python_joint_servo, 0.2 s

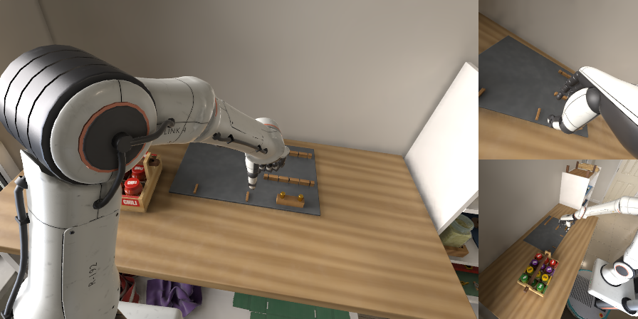R joints 33 12 117 38 22 -62, 585 -252 112, 3 0 -100, 97 -22 3, 30, tips 21 30 176, 22 101 178, 9 61 105, -14 57 94, -30 56 84. Torso joints 521. Base. Camera -43 -206 743, 74 2 -67, 9 -99 7
arm.servo_j([0.568, 0.208, 2.049, 0.656, 0.377, -1.086])
arm.gripper.move(0.030)
arm.move_thumb(0.021, 0.030, 0.176)
arm.move_index(0.022, 0.101, 0.178)
arm.move_middle(0.009, 0.061, 0.105)
arm.move_ring(-0.014, 0.057, 0.094)
arm.move_little(-0.030, 0.056, 0.084)
torso.move(0.521)
base.move(0.000, 0.000, 0.000)

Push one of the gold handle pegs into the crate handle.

arm.servo_j([0.646, 0.283, 1.999, 0.761, 0.372, -1.218])
arm.gripper.move(0.026)
arm.move_thumb(0.021, 0.034, 0.175)
arm.move_index(0.022, 0.096, 0.177)
arm.move_middle(0.009, 0.061, 0.104)
arm.move_ring(-0.014, 0.057, 0.093)
